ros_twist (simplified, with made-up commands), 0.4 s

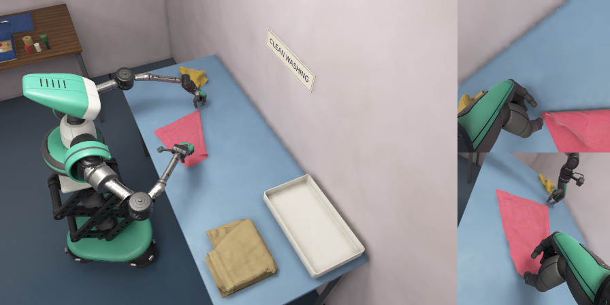R 490 -155 881, 2 3 -100, 50 87 4, 17, tips 15 25 124, 15 70 125, 6 43 74, -10 40 66, -22 39 59. L 726 224 840, -18 -3 -98, -97 -17 18, 13, tips 15 -27 125, 15 -67 125, 7 -44 73, -10 -40 65, -22 -39 59. Base. Camera 190 -1274 2320, 28 57 -77, 91 -42 2

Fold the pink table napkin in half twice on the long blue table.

right_twist: {linear: {x: 0.000, y: -0.001, z: -0.001}, angular: {x: -0.01, y: 0.01, z: 0.02}}
right_gripper: {position: 0.017}
right_thumb: {thumb_x: 0.000, thumb_y: 0.000, thumb_z: 0.000}
right_index: {index_x: 0.000, index_y: 0.000, index_z: 0.000}
right_middle: {middle_x: 0.000, middle_y: 0.000, middle_z: 0.000}
right_ring: {ring_x: 0.000, ring_y: 0.000, ring_z: 0.000}
right_little: {little_x: 0.000, little_y: 0.000, little_z: 0.000}
left_twist: {linear: {x: 0.001, y: 0.001, z: 0.008}, angular: {x: 0.00, y: -0.01, z: -0.01}}
left_gripper: {position: 0.017}
left_thumb: {thumb_x: 0.000, thumb_y: 0.000, thumb_z: 0.000}
left_index: {index_x: 0.000, index_y: 0.000, index_z: 0.000}
left_middle: {middle_x: 0.000, middle_y: 0.000, middle_z: 0.005}
left_ring: {ring_x: 0.000, ring_y: 0.000, ring_z: 0.000}
left_little: {little_x: 0.000, little_y: 0.000, little_z: 0.000}
cmd_vel: {linear: {x: 0.000, y: 0.000}, angular: {z: 0.000}}
